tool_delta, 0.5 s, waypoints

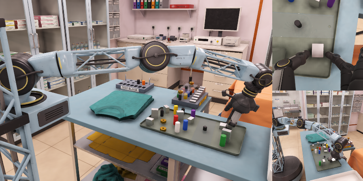R 445 507 925, -28 94 18, 45 -4 89, 47, tips 0 -36 176, 30 125 157, 0 34 178, -30 124 157. Base. Camera 537, 0 34 94, 100 0 0

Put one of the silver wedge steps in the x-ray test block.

R499500501500500500487t500506500i500500500m500492500r500500500 B500500500
